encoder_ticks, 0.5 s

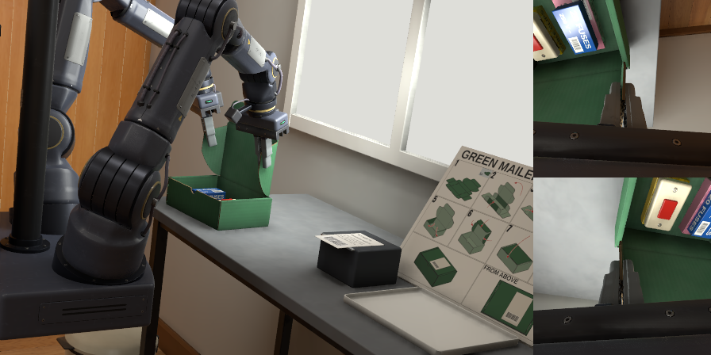R joints -45 43 -12 79 -14 53 19, 516 85 155, 29 14 -95, -40 92 1, 2. L joints -20 14 -31 98 -6 49 -20, 493 300 154, 31 -7 -95, 19 98 -1, 3. Torso joints 424. Base. Camera -486 -1507 524, 52 82 -21, 85 -51 13
1532,2532,1913,2942,1885,2654,2260,2,1824,2211,1692,3166,1981,2605,1816,3,424,0,0,2048

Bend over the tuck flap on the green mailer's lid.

1643,2472,2023,2919,1913,2723,1962,28,1932,2194,1755,3064,2061,2757,1485,28,424,0,0,2048
